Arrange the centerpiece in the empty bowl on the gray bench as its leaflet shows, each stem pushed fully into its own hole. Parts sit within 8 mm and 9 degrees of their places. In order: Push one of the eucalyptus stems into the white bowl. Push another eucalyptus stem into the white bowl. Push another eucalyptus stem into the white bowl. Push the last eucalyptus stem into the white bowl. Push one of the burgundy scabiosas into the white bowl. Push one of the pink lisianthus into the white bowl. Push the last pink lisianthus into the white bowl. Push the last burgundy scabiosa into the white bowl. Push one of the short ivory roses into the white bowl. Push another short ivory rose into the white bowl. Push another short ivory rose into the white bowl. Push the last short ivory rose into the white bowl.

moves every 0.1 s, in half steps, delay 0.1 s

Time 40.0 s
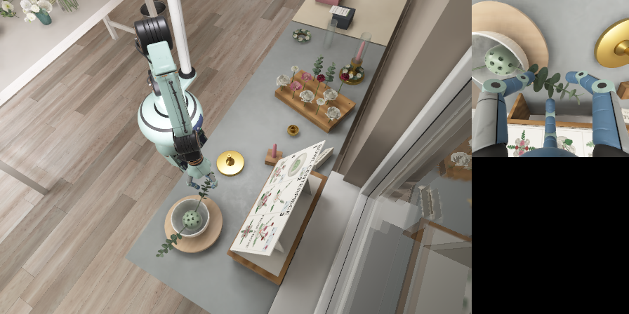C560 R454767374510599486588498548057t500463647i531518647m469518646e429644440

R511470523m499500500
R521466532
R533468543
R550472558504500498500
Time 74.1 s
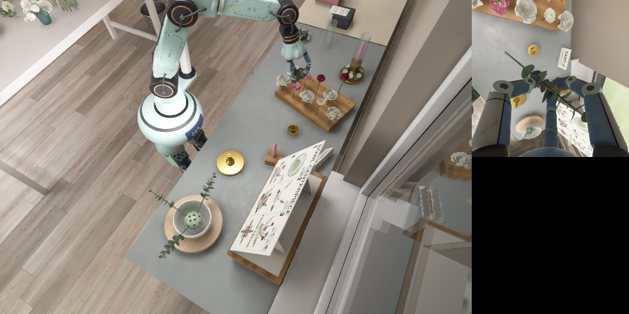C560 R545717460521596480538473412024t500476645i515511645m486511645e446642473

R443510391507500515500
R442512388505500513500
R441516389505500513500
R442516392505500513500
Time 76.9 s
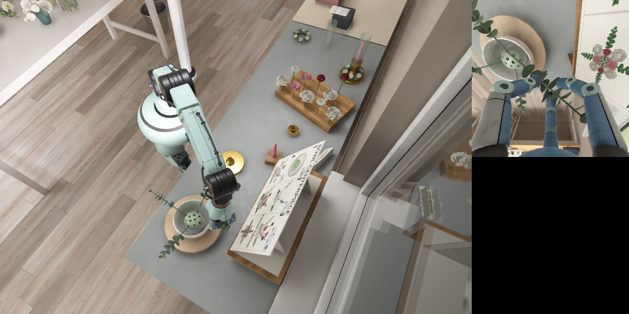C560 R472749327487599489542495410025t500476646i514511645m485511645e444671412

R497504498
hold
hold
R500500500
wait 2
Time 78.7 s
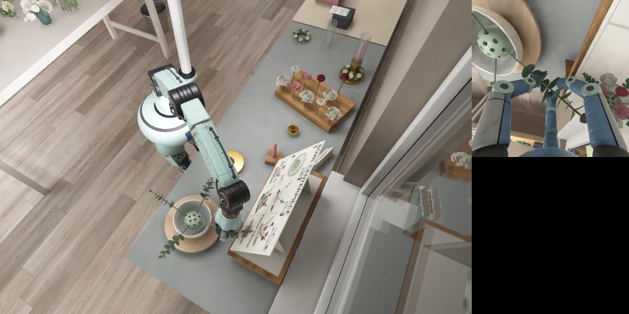C560 R475764323481597485568502426025t500476646i515511645m485511645e449681407

R489510505t500505498m506497498
R489508505
R489508505
R488506506
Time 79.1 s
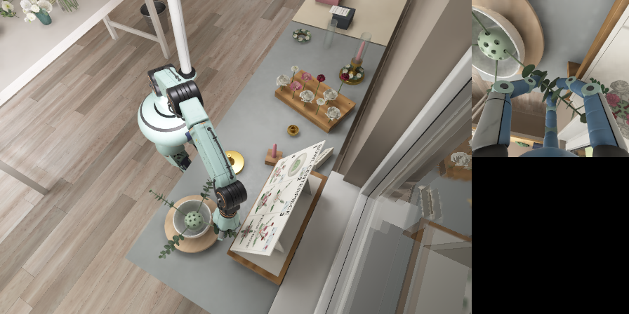C560 R473766324481597485568502427025t500476646i515512645m485511646e448679407

R488508506
R488510506
R488510506
R488508506i494495497m506495497
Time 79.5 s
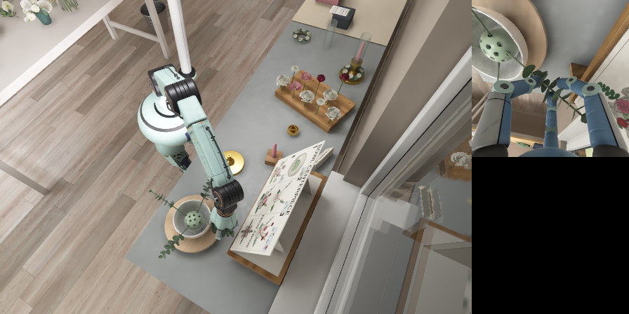C560 R471768325481597484568502427025t500477645i515513645m486512646e447678408

R488508506t500504499i493493497m507493496
R491508506t500505498i491492495m509493495
Rm509492495
R496504502i492492496m509493495
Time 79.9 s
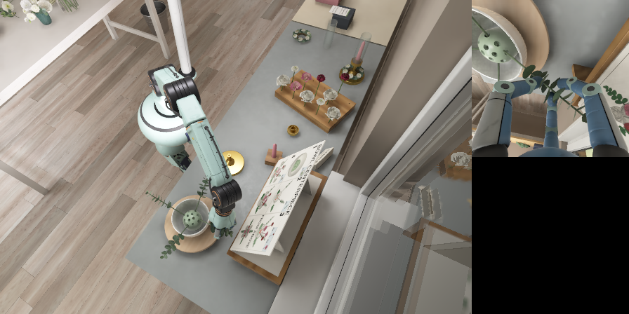C560 R469769326481597485568502427024t500478644i515513645m486512646e446677409

Ri493493496m508494496
hold
hold
hold
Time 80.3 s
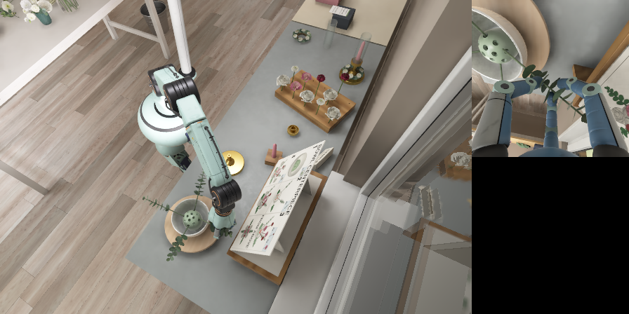C560 R469769326481597485568502426024t500478644i515513645m486512646e446676408

R505498503500498500500i492492496
R511494505498494499500
R515490510497486498500i491492495m509495495
R516490516497480498500t500503499i495496497m505496497
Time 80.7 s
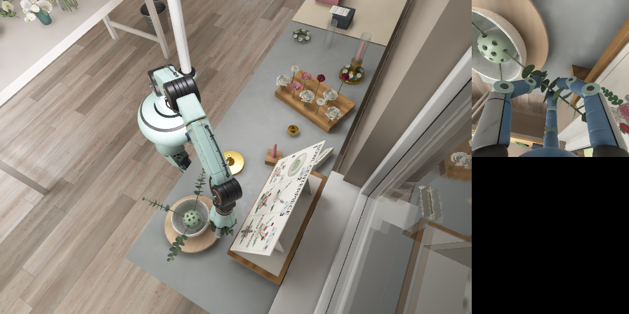C560 R471768327482597484570501429024t500477645i515512646m486511645e446676409

R514492518496478495500i495496498
R513494516496478495500i494496497
R511494515497480498500m505497498
R508496513497482498500
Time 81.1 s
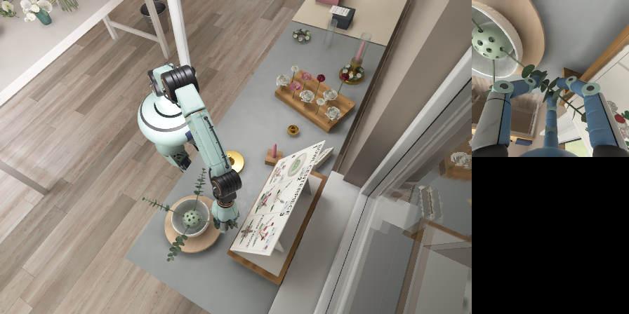C560 R474767330488597478581497441024t500477645i515512646m486511645e446670414

R506498509500486497500
R504498505500492497500
R500500503
hold
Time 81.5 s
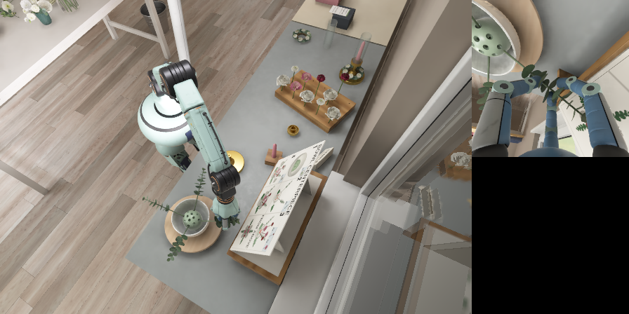C560 R475766332492597476586495449024t500477645i515512645m486511645e445666416

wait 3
R495502504
R490504507
R487506508
R487508505
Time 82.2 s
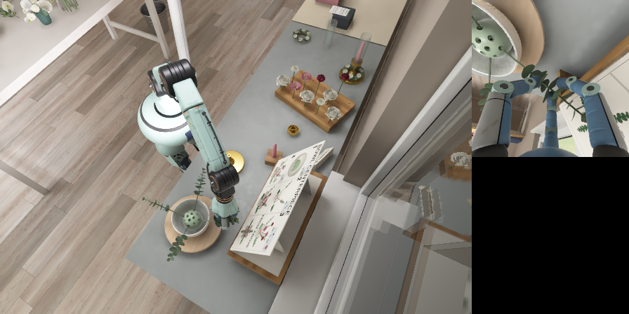C560 R474767333492597476586495449024t500477645i515512645m486511645e444665417

R486508502
R486508502
R486510502
R485512504
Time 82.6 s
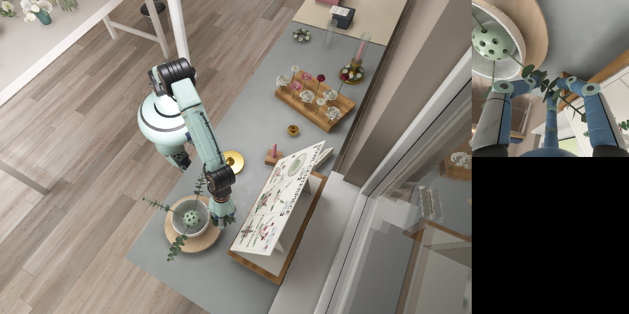C560 R471768334492597476586495449024t500477645i515512645m486511645e443665417

R488510503
R490506503
R490506503
R492506501
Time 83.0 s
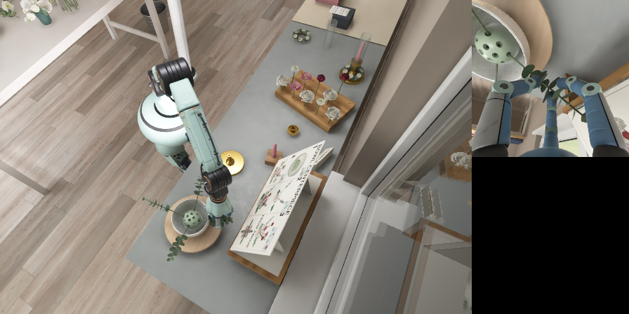C560 R468770335492597476586495449024t500477645i515512645m486511645e442664417

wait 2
Rt500503499i494496497
R499500502t500501500i498499499m502499499
R500498500t500499500i501500500m499501500
Rt500496500i503502500m497502500
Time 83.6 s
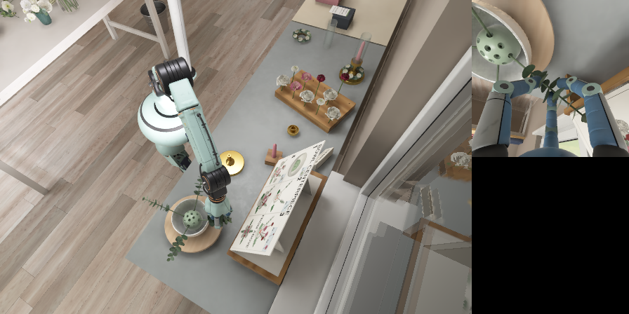C560 R467771335492597476586495449025t500477645i515513646m486512646e442664417

R503498500t500494500i504503500m495502500
Rt500484501i516508500m483508500
R502498501t500481502i514505501m484507501
R500498500t500481502m489504501
